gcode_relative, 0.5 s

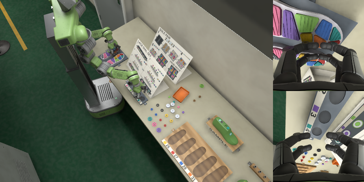R 369 -524 68, 14 -15 -98, 72 70 0, 37, tips 18 -26 131, 18 26 131, -18 26 131, -18 -26 130. L 287 9 27, 12 -15 -98, 82 57 1, 2, tips 18 11 125, 18 -7 124, -18 -7 129, -18 7 129. Base. Camera 205 -1303 1593, 8 47 -88, 95 -30 -8

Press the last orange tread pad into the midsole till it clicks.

T1 G91 G1 X1.2 Y0.2 Z-0.5 A0.0 B0.0 C0.0 S36.9
T2 G91 G1 X21.1 Y8.3 Z80.5 A0.0 B0.0 C0.0 S74.5
T2 M100 (thumb) 0.0 31.7 15.1
T2 M100 (index) 0.0 -35.8 14.3
T2 M100 (middle) 0.0 -34.8 14.8
T2 M100 (ring) 0.0 34.8 14.8
